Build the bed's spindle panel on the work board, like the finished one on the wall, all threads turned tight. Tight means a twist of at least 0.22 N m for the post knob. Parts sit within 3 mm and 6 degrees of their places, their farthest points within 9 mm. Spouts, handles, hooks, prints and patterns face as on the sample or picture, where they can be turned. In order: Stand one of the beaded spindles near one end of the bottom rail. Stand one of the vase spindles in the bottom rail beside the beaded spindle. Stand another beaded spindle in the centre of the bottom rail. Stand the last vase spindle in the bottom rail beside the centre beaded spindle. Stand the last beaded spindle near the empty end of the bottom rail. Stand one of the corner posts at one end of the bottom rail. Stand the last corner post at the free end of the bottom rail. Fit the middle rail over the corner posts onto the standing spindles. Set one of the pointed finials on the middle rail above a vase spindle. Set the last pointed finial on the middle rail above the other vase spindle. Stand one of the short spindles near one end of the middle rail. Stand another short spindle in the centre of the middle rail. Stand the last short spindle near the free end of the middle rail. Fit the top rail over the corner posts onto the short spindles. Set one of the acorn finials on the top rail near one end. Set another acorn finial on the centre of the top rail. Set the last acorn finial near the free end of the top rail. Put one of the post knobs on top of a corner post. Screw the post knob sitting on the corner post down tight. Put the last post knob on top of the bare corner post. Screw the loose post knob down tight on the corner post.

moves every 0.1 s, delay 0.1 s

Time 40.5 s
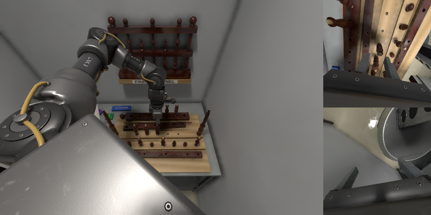C551 R550751175499600502423498564110e556629136 L494668359500600500500500400040e446564370 E539550

L499555498500500500500
L500547500e512529495
L500535500
L500518500
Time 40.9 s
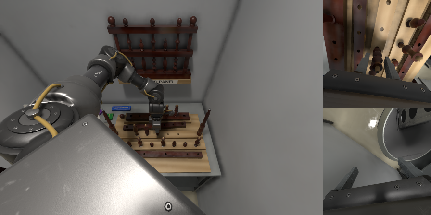C551 R550751175499600502423498564110e556629135 L493688358500600500500500400040e451576367 E539550

hold
L500500500
hold
hold
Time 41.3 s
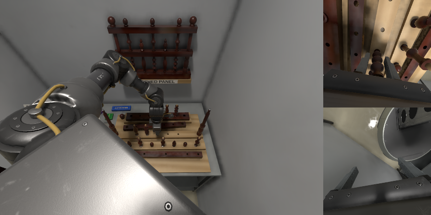C551 R550751175499600502423498564110e556629135 L493691358500600500500500400040e451578367 E539550

L500500500500500500460
hold
hold
L500498500
L500487501
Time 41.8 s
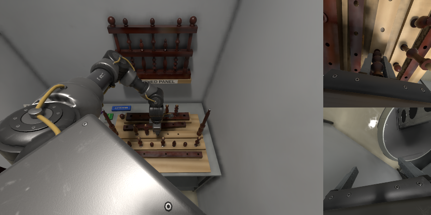C551 R550751175499600502423498564110e556629135 L493691358500600500500500400026e451577367 E539550

L500473504
L500461515
L499459527
L499472542e494477503
